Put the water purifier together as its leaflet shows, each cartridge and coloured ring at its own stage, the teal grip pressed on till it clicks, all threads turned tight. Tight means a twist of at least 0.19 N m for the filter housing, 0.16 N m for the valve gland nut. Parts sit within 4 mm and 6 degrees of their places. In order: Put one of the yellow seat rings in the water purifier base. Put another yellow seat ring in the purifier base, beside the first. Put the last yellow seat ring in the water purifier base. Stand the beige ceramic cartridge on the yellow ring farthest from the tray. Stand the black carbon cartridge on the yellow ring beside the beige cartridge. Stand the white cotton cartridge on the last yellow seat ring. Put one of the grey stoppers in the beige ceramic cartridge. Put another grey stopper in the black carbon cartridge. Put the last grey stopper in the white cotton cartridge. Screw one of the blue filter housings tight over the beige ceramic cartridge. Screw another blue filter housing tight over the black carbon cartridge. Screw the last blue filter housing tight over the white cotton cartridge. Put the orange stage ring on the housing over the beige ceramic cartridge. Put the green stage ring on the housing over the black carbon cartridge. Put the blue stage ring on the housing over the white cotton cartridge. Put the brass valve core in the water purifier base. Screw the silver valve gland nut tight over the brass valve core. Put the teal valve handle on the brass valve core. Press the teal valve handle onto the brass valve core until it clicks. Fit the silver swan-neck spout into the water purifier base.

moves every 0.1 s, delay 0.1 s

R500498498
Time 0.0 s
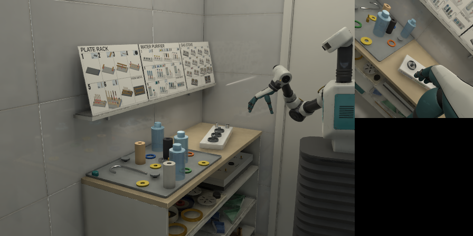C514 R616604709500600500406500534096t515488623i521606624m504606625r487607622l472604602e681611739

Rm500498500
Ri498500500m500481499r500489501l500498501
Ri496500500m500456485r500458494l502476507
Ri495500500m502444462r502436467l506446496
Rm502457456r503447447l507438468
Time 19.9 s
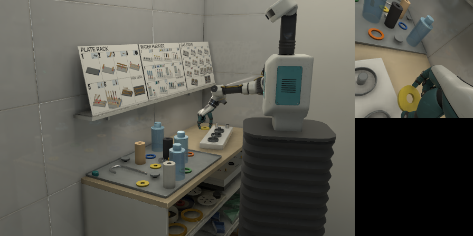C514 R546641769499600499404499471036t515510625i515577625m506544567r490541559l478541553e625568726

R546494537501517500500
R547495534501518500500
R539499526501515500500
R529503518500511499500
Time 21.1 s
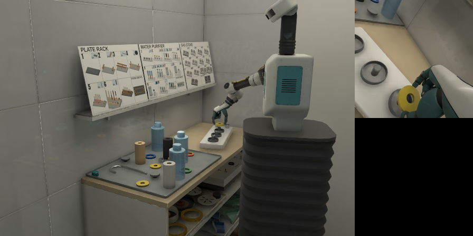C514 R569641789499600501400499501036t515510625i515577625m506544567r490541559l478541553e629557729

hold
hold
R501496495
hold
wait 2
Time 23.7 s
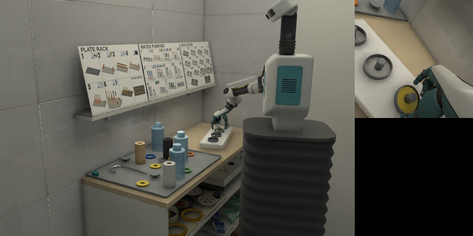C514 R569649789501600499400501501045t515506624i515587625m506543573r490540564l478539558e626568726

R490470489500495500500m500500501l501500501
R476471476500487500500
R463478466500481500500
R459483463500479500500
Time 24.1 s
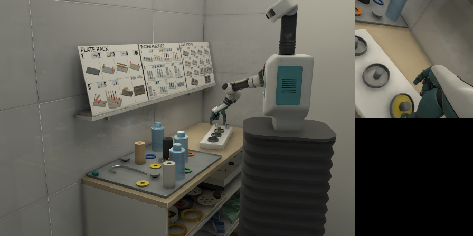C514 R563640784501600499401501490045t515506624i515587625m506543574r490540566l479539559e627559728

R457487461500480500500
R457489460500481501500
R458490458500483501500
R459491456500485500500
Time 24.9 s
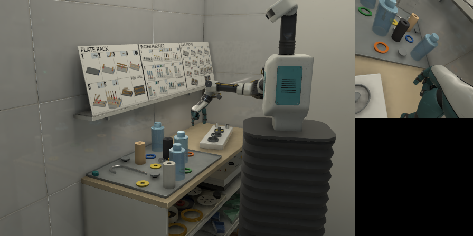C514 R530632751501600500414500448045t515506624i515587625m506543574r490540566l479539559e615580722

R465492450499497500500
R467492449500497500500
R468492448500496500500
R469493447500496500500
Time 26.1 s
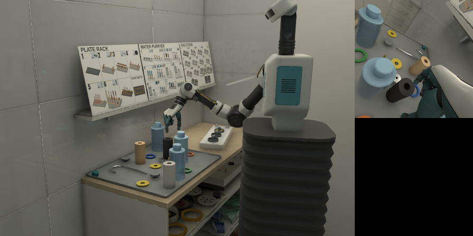C514 R493626689500600499427499432045t515506624i515587625m506543574r490540566l479539559e576607680

R473502447500493500500
R473508447500493501500
R475519450500494501500
R478529455500495501500
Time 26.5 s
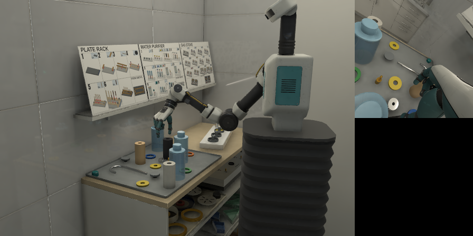C514 R482628668500600499433499425045t515506624i515587625m506543574r490540566l479539559e565605661

R483540463501495500500
R488547474
R493546484500498501500
R497540492
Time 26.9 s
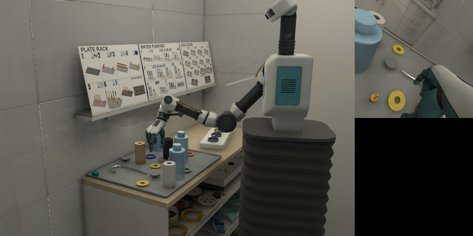C514 R475645655501600499438500422045t515506624i515587625m506543574r490540566l479539559e562605652

R499526497
R501512499
R501502499
hold
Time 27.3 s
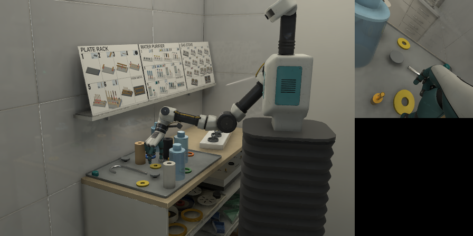C514 R475654654500600499438499421045t515506624i515587625m506543574r490540566l479539559e563605652

hold
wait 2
R501499501
hold
R501499501
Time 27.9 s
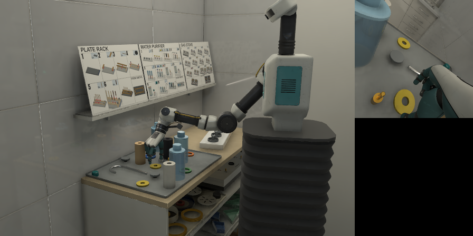C514 R475655654500600499438499421045t515506624i515587625m506543574r490540566l479539559e563605652

hold
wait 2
R500504499501500500500
R500509500
R500513500
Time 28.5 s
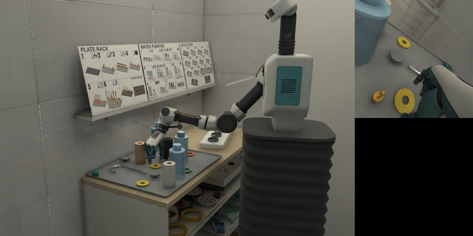C514 R474656654500600499438499421045t515506624i515587625m506543574r490540566l479539559e562605652

R500512500
R501512499
R501510499
R501506499
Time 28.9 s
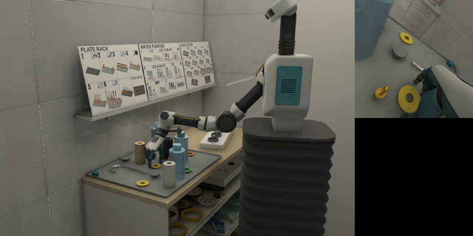C514 R474661655500600500438499421045t515506624i515587625m506543574r490540566l479539559e562604653

hold
hold
Rt500506500i500494500
Rt500512500i500488500
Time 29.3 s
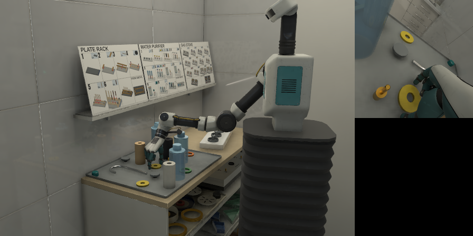C514 R474662655499600500438500421045t515506624i515587625m506543574r490540566l479539559e562604653

hold
Rt500511500i500489500
Rt499500500i500499500
Rt500503500i501496500m500500499r500500499
Rt500505500i501495500m500500497r500500497l500500498
Ri501494500
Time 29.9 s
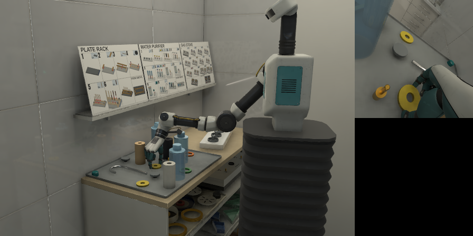C514 R474661655499600500438499421036t515511625i515579625m506543574r490540566l479539559e562604653

R503503499t500506499m500500497r500500497l500500497
Rm500500497r500500497
Ri501493499m500500497r500500497l500500498
hold
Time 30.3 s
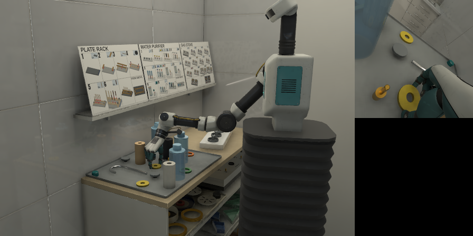C514 R474661655499600499438499421035t515511624i515579626m506544570r490540562l479539556e562604653

R503497499t500506500m500500497r500501498l500501498
R503487499
R502472499
R501457500
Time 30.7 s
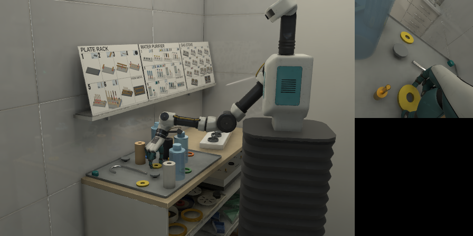C514 R474659655499600500438499421035t515511624i515578625m506544566r490541560l478540554e563605653

R502448502
R504442505
R507441510
R511442517
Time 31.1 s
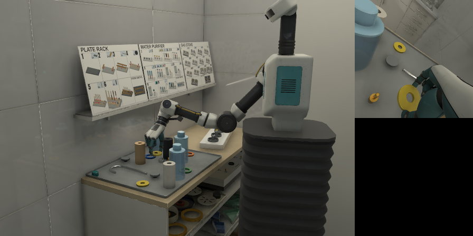C514 R475639656499600500438499421035t515511624i515578625m506544566r490541560l478540554e562604654

R516451526
R521459535
R525472543
R528487548500500499500
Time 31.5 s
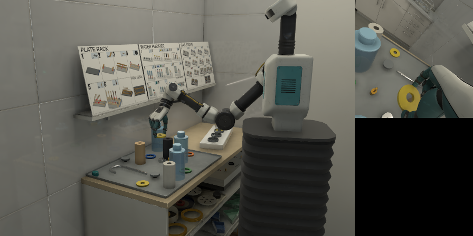C514 R482621668499600500438499421035t515511624i515578625m506544566r490541560l478540554e564603666

R530501550
R531508550
R531510548
R531511548
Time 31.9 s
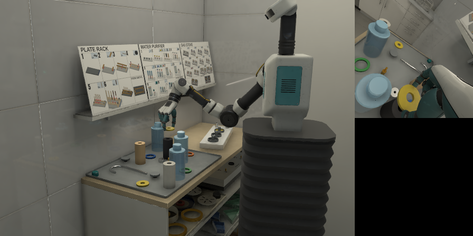C514 R493621689500600500438500421035t515511624i515578625m506544566r490541560l478540554e576603686

R532512547
R534513548500499500500
R535514546
R536514545500499500500t501507500i500494500m500501500r500501499
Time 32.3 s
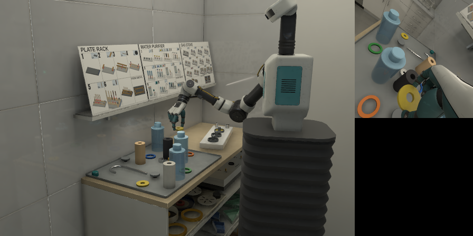C514 R506627708500600500439500421035t515511624i515578625m506544566r490541560l478540554e591599703

R537513543500499500500
R538512542500498500500
R540511541
R542509541
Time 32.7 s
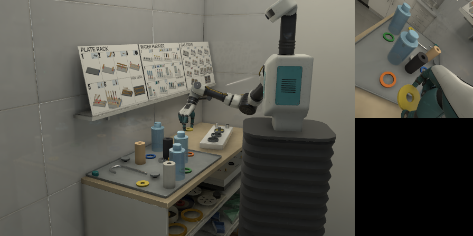C514 R520633726500600500440500420035t516512624i515579626m506544566r490542559l478540554e605590714

R543507540
R545505540
R546503539500501500500
R546501538
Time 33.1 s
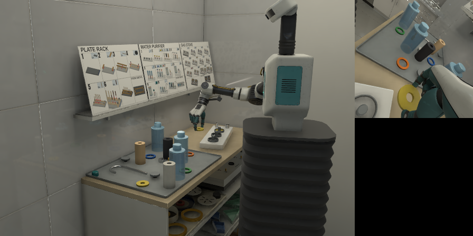C514 R538636743500600500440500420035t516512624i515579626m506544566r490542559l478540554e617578722

R545500537500501500500
R545501536500501500500
R540504531500502500500
R532508524
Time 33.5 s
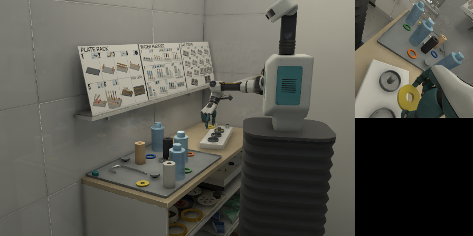C514 R555637758499600500439499421035t516512624i515579626m506544566r490542559l478540554e623568726

R520507514
R509503505
hold
hold
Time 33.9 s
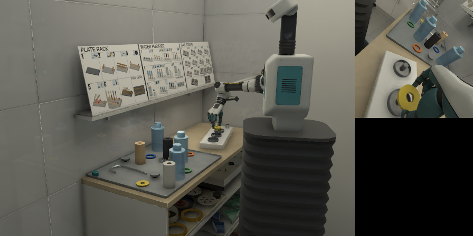C514 R562640764499600499438499421035t516512624i515579626m506544566r490542559l478540554e622569726

hold
hold
hold
R500498497
hold
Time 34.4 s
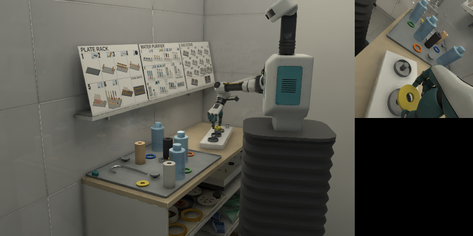C514 R562640764499600499438499421035t516512624i515579626m506544566r490542559l478540554e622569726

hold
hold
R501504498
R501511499500500499500
R500516498
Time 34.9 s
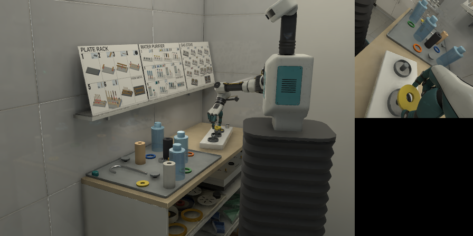C514 R562642764499600499438499421035t516512624i515579626m506544566r490542559l478540554e621571725

R500515498
R500514498
R500511498
R501506498
